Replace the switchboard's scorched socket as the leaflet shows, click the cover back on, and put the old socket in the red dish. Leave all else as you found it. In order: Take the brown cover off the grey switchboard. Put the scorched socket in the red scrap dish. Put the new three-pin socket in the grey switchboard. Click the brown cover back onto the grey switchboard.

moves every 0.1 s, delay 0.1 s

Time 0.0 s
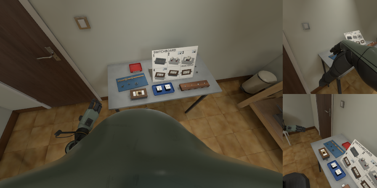C561 R413667313456562565562469572115t519487648i527625649m505626650r484626645e505665245

hold
B501500497
B502500488
B505500475
R501500501 B507500463
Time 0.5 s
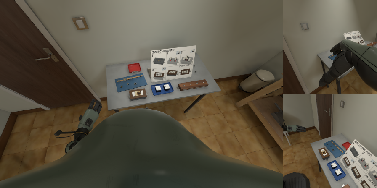C561 R413667313456562565562469572115t519487648i527625649m505626650r484626645e505665245

B509500454
B510499447
B511499442
B511499441
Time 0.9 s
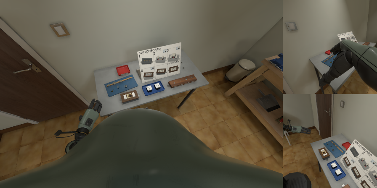C561 R413667313456562565562469572115t519487648i527625649m505626650r484626645e505665244

B512499442
B511499445
B510500451
B508500460
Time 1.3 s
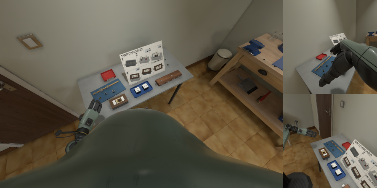C561 R413667313456562565562469572115t519487648i527625649m505626650r484626645e505665244

B506500469
B503500480
hold
R499500499
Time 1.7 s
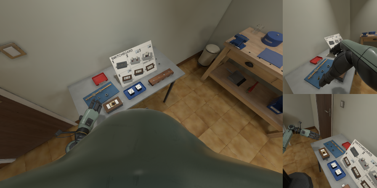C561 R413667313456562565562469572115t519487648i527625649m505626650r484626645e506665244

hold
hold
hold
hold
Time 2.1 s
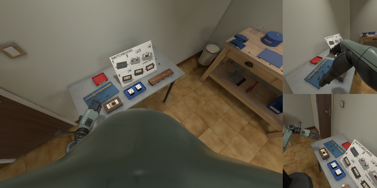C561 R413667313456562565562469572115t519487648i527625649m505626650r484626645e505665245

Rm500498500
Ri497500500m500477498r500488501
Ri495500500m501448482r500451492
Ri493500499m502435455r502430465
Rm502453450r503440438
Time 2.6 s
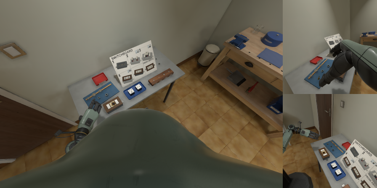C561 R413667313456562565562469572106t519487648i525625649m505600646r484608646e505665245

Rm502479464r504471444
Rm501495485r501494469
Rm500498492
Ri499500500m500500494r500500498
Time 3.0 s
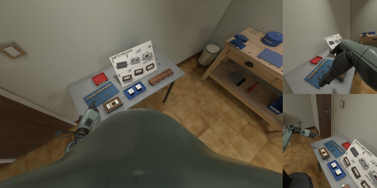C561 R413667313456562565562469572081t520487647i520621650m508553596r487548582e505665245

R501502501499499498500t500503501i500497500
R501505503498497496500t500505501i500496500
R502512506495494492500t500504501i500496500
R504519510492491487500t500504501
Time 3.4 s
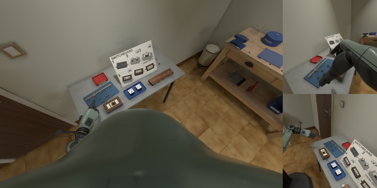C561 R413669313456565562558468575075t520491649i520617650m508553590r487548580e507665244

R505524514490488483500
R506527515488486481500t500509502i500492502m500500498r500500498
R507525514488484481500t500501500i500500499m501500500r500500499
R507519512490481483500t500502500i500501500m500500501
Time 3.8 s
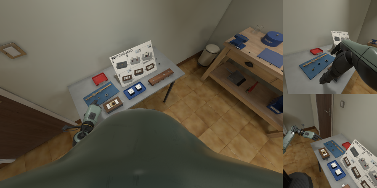C561 R416681318466584542534469589067t520496650i519612651m508553589r487548579e509665243

R508513511492479485500t500508501i501492501m500500499r500500499
R509509511493479486500t500498499i500502500m499500500r500500501
R510507511495479488500t500498500i500501500
R510503512498478491500t500506500i500494500m500500499r500500499
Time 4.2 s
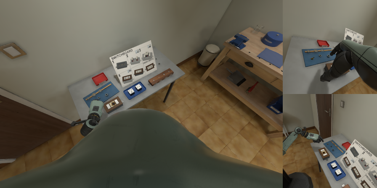C561 R419686322476594524503476597061t520500650i520609651m508553589r487548579e510665241

R510501512500478492500t500519502i501480501m501500496r500500496
R512500513504479494500t500525501i501476500
R514500515507480496500t500491498i500513498m500500502r500500502
R517503518506482496500i499521498
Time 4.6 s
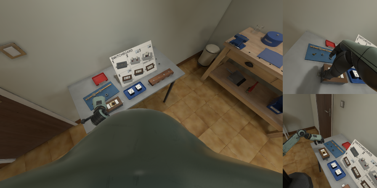C561 R425688328482597518464477590037t520516651i521592651m508553586r487548576e511664236

R520509522502484494500
R521516523495489490500t500493499
R521521522488495487500
R517521517487499488500
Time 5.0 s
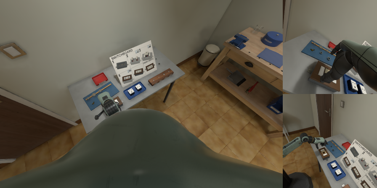C561 R434693337490599512444485581069t520496649i520615650m508553589r487548580e504665242

R511516509491500493500
R505509503496500497500
R502503500
hold
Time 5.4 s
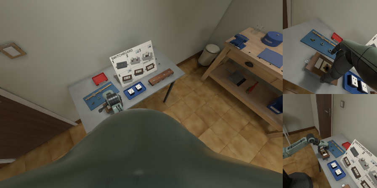C561 R438699340499600500443499582069t520496649i520616650m508553589r487548580e502665246

hold
hold
hold
hold
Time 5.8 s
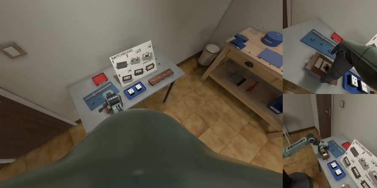C561 R439699340499600500443499582069t520496649i520616650m508553589r487548580e502665246

R503505500500500499500
R505511500
R505515500
R504515500
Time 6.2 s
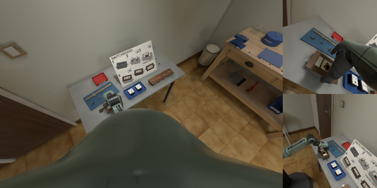C561 R440702340500600500443500582069t520496649i520616650m508553589r487548580e502665245

R502514499
R500511499
R500506500
hold
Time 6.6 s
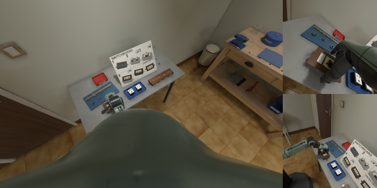C561 R441707340500600500443500582069t520496649i520616650m508553589r487548580e503665244

R500500500
hold
Rt500501500i500497500
Rt500504500i500494500
Rt500504500i500494500
Rt500504500i500494500
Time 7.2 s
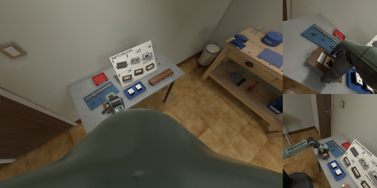C561 R441708340500600501443500582063t520499649i520610650m508553589r487548580e503665244

Rt500504500i500494500
Rt500504500i500494500
Rt500504500i500499500
Rt500504500
Rt500507500i500490500
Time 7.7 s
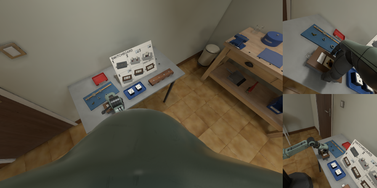C561 R441708340500600500443500582056t520505649i520607650m508553589r487548580e503665244

Rt501525499i502471498m500500497r500500497
Rt502543494i504454492m500500496r500500496
Rt503549492i506449489
Rt503550490i506449488m500500496r500500497
Ri507449488m500500496r500500497
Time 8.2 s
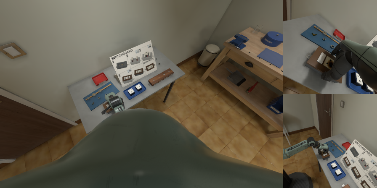C561 R441708340500600501443500582053t520506649i519604650m508553586r487548576e503665244

Rm500500496r500500497
Ri507448488m500500496r500501497
Rm500500496r500501497
R499499500500500500500
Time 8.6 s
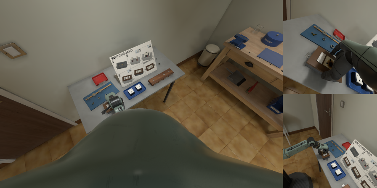C561 R441708340500600501443500582053t520507649i521605650m508553580r487549571e503665244

R499497500m500500497r500501497
R500493500
R500489500m500501498r500501498
R500488499
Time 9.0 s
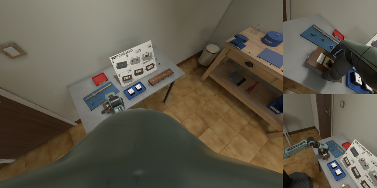C561 R441706340500600501443499582053t519507649i521605650m508553577r487550569e503665244

R497487498501500501500t504549491r500502499
R494486497503500503500
R490486493507500506500
R486486490511500509500
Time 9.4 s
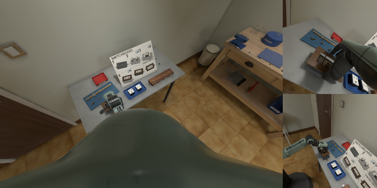C561 R438699339495600506443492582053t519507649i521605650m508554576r487552567e505665241

R483487487513500510500
R480488485513500510500
R473491478508500509500
R466495472502499506500
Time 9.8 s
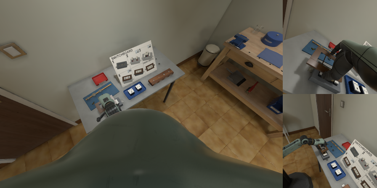C561 R428694333481596523446471579053t519507649i521605650m508554576r487552567e512664233

R463500468498499504500
R463504467496499503500t505549491
R468511473494500498500
R473517481491500492500
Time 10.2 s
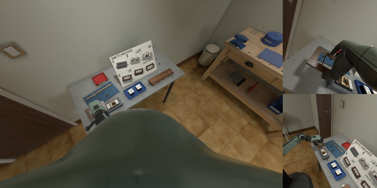C561 R412696319479596518447473580053t520507649i521605650m508554576r487552567e513664237

R477521486489499488500
R480523489488499487500
R485521492490500490500
R491518495494500493500
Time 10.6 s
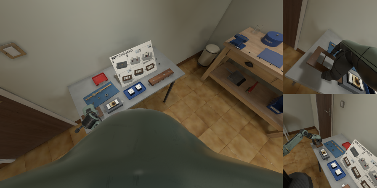C561 R405706313496600503444495583053t520507649i521605650m508554576r487552567e501665246

R496517497497500496500
R499517498
R499514500t505549491
R500510500
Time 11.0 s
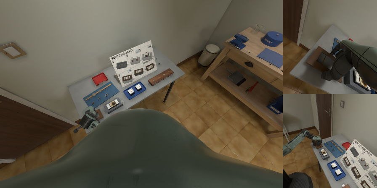C561 R403713312500600500444500583053t520507649i521605650m508554576r487552567e498665247

R500507500
R500505500
hold
hold
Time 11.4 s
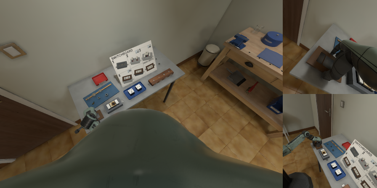C561 R403715312500600500444500583053t521507649i521604650m508554576r487552567e499665247

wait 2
Rt502526498i501473497
Rt500499500i500499500
R500500500i500501500
hold
Rt500501500i501501500
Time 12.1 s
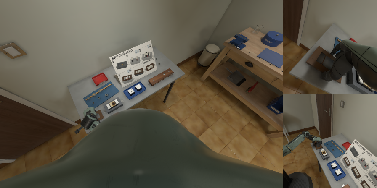C561 R403715312500600500444500583057t522504649i521606650m508554576r487552567e499665247

R500499500t500501500i500501500
R500496500t500496500i500504500m500500501r500500501
R500492500t499493500i499508500m500499506r500498505
R500490500i499508500m500500507r500499506
